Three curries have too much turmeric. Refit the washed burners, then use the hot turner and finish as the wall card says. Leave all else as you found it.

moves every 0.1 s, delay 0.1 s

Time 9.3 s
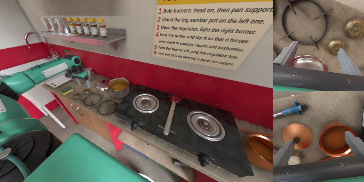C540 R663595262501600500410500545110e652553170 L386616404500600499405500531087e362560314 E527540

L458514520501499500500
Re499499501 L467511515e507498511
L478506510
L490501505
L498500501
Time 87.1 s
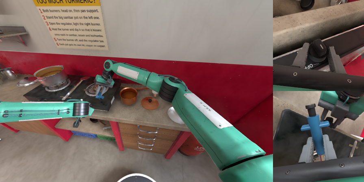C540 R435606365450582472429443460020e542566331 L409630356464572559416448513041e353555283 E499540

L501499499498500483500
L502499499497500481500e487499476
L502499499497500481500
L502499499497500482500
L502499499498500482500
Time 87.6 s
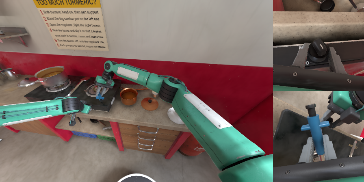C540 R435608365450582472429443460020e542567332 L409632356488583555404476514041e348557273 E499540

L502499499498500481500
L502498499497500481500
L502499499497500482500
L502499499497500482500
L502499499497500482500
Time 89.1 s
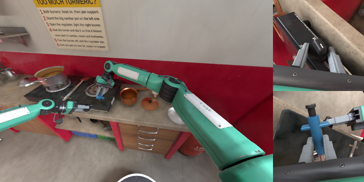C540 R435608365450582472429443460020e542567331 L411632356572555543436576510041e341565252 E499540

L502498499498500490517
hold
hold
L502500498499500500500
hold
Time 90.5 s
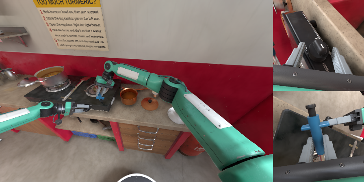C540 R435608365450582472429443460020e542567331 L411631355577549541443582509058e341567252 E499540

hold
R496500498500504500500 L494495495
R489502497500508500500 L487490490
R482504496500513500500 L483486478
R477505496500517500500 L484485468500500500481
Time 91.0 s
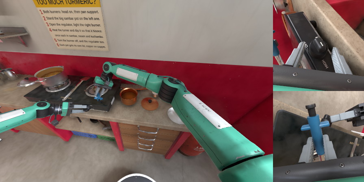C540 R432609365448582476426443466020e541567331 L407629352577549541443582509058e341566249 E499540

R476506496501519500500 L497483465
R476506496501519500500 L513482469500500500460
R477507497501519500500 L528482478500500500473
R478508497500518501500e485496496 L534483487500500500482
R485511498500513501500e487497497 L530486492
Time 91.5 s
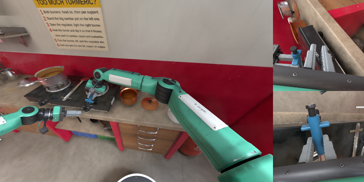C540 R418613364443582495418443493020e536567330 L412621338576549542443582508001e339561234 E499540

R492513498501507500500e490504497 L521490495
R498509499501503500500e495505498 L511494503
L504497511
L502499515
L501499516
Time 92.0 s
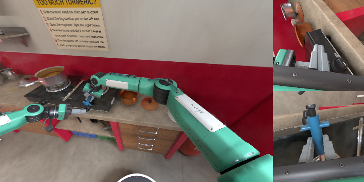C540 R415618363443582501418443501020e533567329 L419618341577549542443582508000e339562238 E499540

L501498515
L501498515
L501499515
L501499514
L500498510
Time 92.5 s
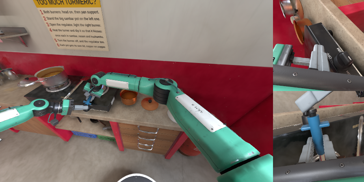C540 R415618364442582502418442501020e533566329 L420618347577549541443582508000e340564244 E499540

hold
hold
hold
L500498497
R500498492 L499498490
R501489490 L497498486502499501500
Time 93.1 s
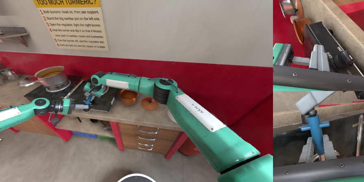C540 R415618364442582502418442501020e533566329 L420618347577549540443582508000e340563243 E499540

R505478491499500500500 L495498484503499502510
R518471492499506500500 L492497483503498504507
R530470492500513500500 L490496484503498505508
R538474492500516500500 L486495496504498507500
R541481492499518499500e537471505 L481495508505497510506
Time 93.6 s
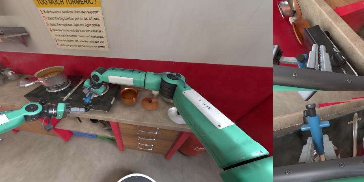C540 R423606361443582509419442511020e547555333 L415617339573552545438578510008e339561233 E499540

R543488494498519498500e536472502 L478495515506497511500
R544491494497518497500e534476500 L477494515506497511505
R545494493496518497500e531481499 L477493515506497510500
R546498494495518496500e529485498 L478493515506496510505
R546502495493517495500e527488497 L478494515506496511500
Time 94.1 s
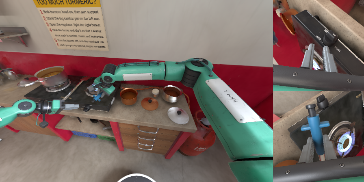C540 R446601357451585522426447540020e566543333 L403614347560559554424563514023e339560233 E499540

R546505495492516494500 L478493515506497511505
R546506495492516493500 L478493516506497511500
R546507495492517493500 L478493516506497511505
R545507494492517494500e523495496 L478493516506497511500
R545507494492516494500e523494495 L478493517506497511505
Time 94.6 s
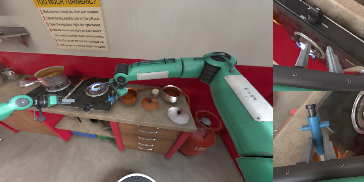C540 R467603355466591523436460566020e577539331 L392611355545563563413547515033e339560233 E499540

R545506494491516494500e524494494 L479493519506497511500
R546506494491516494500 L480493522506497511506
R546506494492516494500 L480493526505497511500
R545506493492516494500 L482494528504498511505
R545506493492516494500 L484494530504499511500
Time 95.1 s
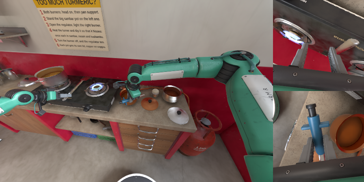C540 R494608352484597515458479588020e594537327 L378608369528564572404525515050e339561241 E499540

R544507493492516494500e521499492 L485494531504499511505e504500528
R544511494492516494500e520501492 L487495532503499510500
R543516493492515494500e519506493 L490495531502499509504
R536528494493513495500e516513496 L492497527501499507500
R527537496495510496500e508517500 L493496523501500506500
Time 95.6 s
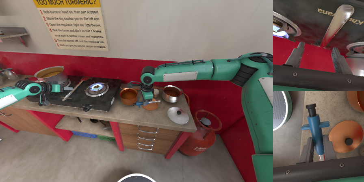C540 R516614349497600503484496599020e606539323 L371606385515564575401507514058e341562255 E499540

R515534497 L494497518501500505500
R506524498500502499500 L496498513501500504500
R502512499 L498498507
R501503499500500500500
hold
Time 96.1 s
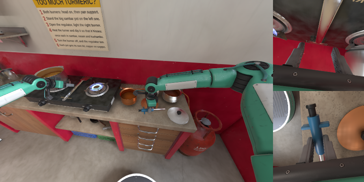C540 R522628348500600500491500600020e607545323 L368606393512564576401500515058e343562261 E499540

hold
R501507500 L502503506
R501515500 L502508514500500501493
R501522500 L503515523
R500524499 L503518527500500500495
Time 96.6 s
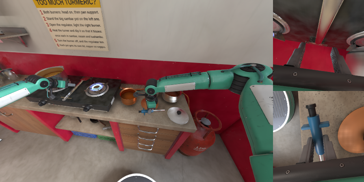C540 R522634349500600500491500600020e606548324 L368610399511565576401500515051e345564267 E499540

R500524499 L503520520
R501522499e496512503 L501519509
R501518498e495507503 L500516502
R501513498e497508502 L501513499
R501507499e499506501 L502507499
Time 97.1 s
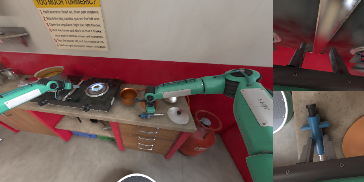C540 R521645348500600500491500600020e604554325 L369620405511564576401500515050e348567273 E499540

hold
hold
R501501500501500499525 L501499499500500500460
L501499499500500500460
L501498499500500500462
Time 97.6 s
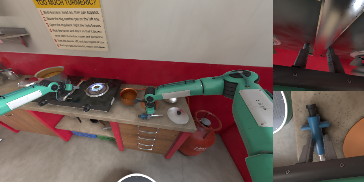C540 R521646349500600500491500600043e604554325 L369621405511564576401500515025e348568273 E499540

R501499499 L501498499
hold
hold
R501499499
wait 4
L501498499
hold
hold
R501489499 L500489493
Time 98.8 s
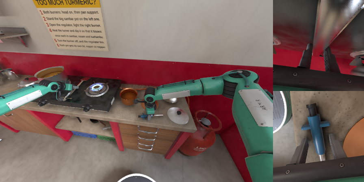C540 R521646348501600500491500600045e604554325 L369621405512565576401500515025e348568273 E499540

R501476499 L499478485
R501461498500500501500 L500467475
R504453498500499500500e509476493 L505462468
R516453498500495500500e516474488 L520469466500502500500
R530460498500491500500e526480482 L536481467500503500500
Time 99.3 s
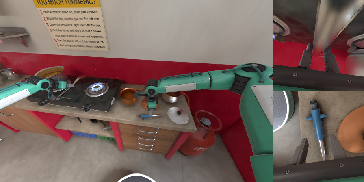C540 R524626348500600501488499599045e610544322 L372606392512565575401500515025e343563261 E499540

R543475498500488500500e535490477 L547490469500503500500
R551488498500485499500e538498474 L550494469500503500500
R555495498500484499500e539502471 L550496470500504500500
R555496497500484499500e539504468 L548497470500504500500
R555496497500484499500e536505467 L545502472500503500500
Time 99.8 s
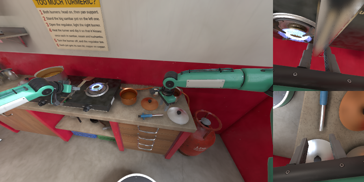C540 R550619348501600502462499592045e630541306 L396603377516565575402500521025e341562255 E499540

R555496497500484499500e533505466 L540508476500503499500
R555497498501484499500e533506463 L526514484
R554497498501483499500e529506463 L511517493
R554496497501483499500 L503512498
R554496497500484499500 Le501498504
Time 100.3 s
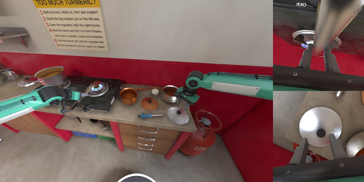C540 R579617347501600504436498577045e648545286 L408610370518565574403500523025e341564256 E499540

R555496497500484499500
R554496497501484499500
R554496497501484499500
R553496498501483499500
R554497498501483499500
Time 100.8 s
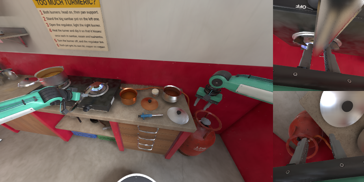C540 R605615347501600506418498557045e656550269 L408610370518565574403500523025e341563257 E499540

R554498497501484499500 L500499499501500500500
R553502497501484499500e506505476
R552507497501485499500
R549515497501486499500 L500499499
R546524496501488498500
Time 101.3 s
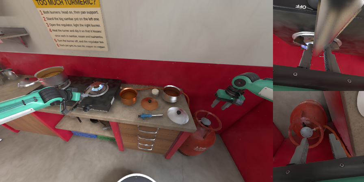C540 R636618346501600508404498528045e662556252 L408610370518564574403500523025e341563257 E499540

R540532496501490498500
R534539495500492499503
R526545495500495499500
R519548496
R514549496501499500500
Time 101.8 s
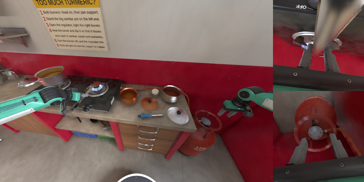C540 R652638344501600508401500516048e662558250 L408610370518564574403500523025e341563257 E499540

R510546496
R507535497e499502513
R505523498
R502510499
R500503498
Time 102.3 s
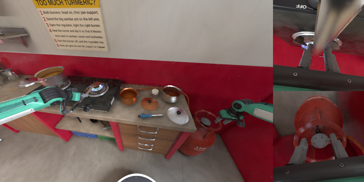C540 R657658343501600509401499515048e661560255 L408610370518564574403500523025e341563256 E499540

hold
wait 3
L499499499
R499498500 L498500499
hold
hold
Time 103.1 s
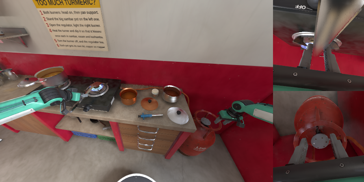C540 R657658343501600509401499515048e661561255 L407611370518564574403500523025e341563256 E499540

R499499499
hold
hold
hold
hold
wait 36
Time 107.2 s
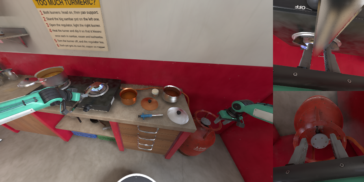C540 R656658343501600509401499515048e661560255 L407611370518564574403500523025e341563256 E499540

hold
hold
hold
hold
hold
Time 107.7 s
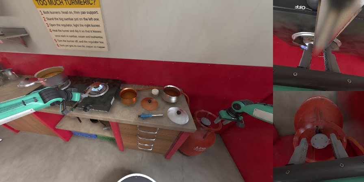C540 R656658343501600509401499515048e661560255 L407611370518564574403500523025e341563256 E499540

hold
L498487499500500500500
L495475500499499500500
L485464501496496501500
L474457502494493501500
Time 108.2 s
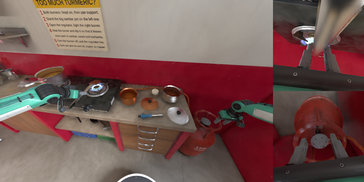C540 R656658343501600509401499515048e661560255 L406604370517566573402500522025e341562256 E499540

L466455503492491500500
L462456503491489500500
L461457503491489501500
L461457503491489501500
L459460505490489501500
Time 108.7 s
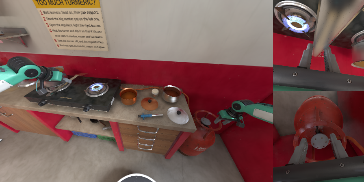C540 R656658343501600509401499515048e661561255 L385579372503578562400502502025e341556258 E499540

L456462508490488501500
L454467511491488500500e508486522
L452471514491488500500e510483524
L450477517491489500500
L450483520491489499500
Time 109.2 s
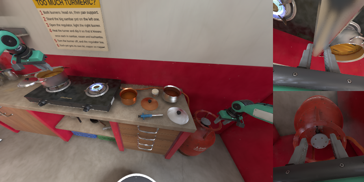C540 R656658343501600509401500515048e661560255 L361562378493588546402501482025e346548269 E499540

L449487522491489499500
L449491522491490499500
L455502519493491499500
L464515515494492500500
L476526509497495501500e509502515
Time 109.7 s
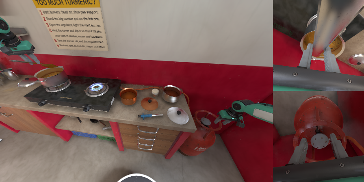C540 R656658343501600509401500515048e661560255 L337561388490595530406501466025e356543286 E499540

L488532504499497501500
L495535500
L498535499
R500499499 L499530499
L500523499
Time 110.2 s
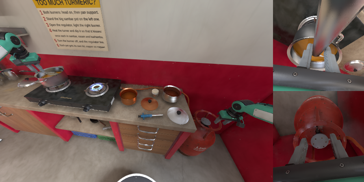C540 R656658343501600509401500515048e661560255 L334579390489595529407500463025e354550285 E499540

L500512499
L500503499
hold
hold
hold
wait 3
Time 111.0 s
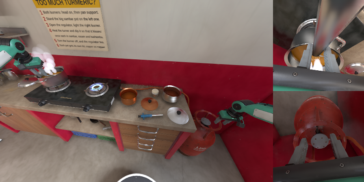C540 R656658343501600509401500515048e661560255 L334582390489595529407500463025e354551284 E499540

hold
hold
L500497499
L500489499
L500477499
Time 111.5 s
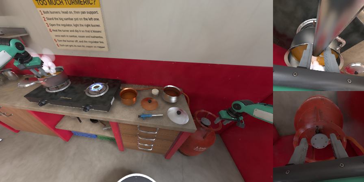C540 R656658343501600509401500515048e661560255 L334582390489595529407500463025e354551285 E499540

L501463498e507482508
L503454497
L513454493502503501500
L525462488505505502500
L534480482507507502500
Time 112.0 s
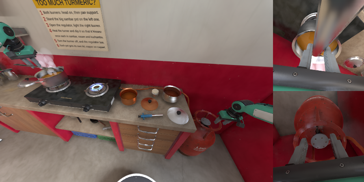C540 R656658342501600509401499515048e661561255 L337562388489594531406500466025e354543284 E499540

L542496479508509501500
L546508478508510501500e482512468
L548512478508510501500
L548516480509510501500
L547519482509510500500
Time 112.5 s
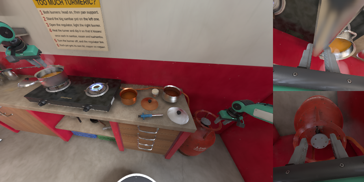C540 R656657343501600509401499515048e661560255 L361562378491588546402500481025e345549268 E499540

L545525485509511500500
L543529488509511500500
L541534490509511499500
L539536493509511499500
L537538494509511499500
